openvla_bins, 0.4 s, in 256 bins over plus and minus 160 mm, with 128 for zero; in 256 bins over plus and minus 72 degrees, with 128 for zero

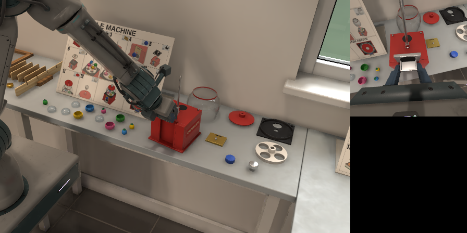R -32 -3 1055, 27 35 90, 86 34 -39, 41. Base. Camera 718, 7 -83 -56

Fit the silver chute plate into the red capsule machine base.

128 132 130 128 128 127 73 128 128 128
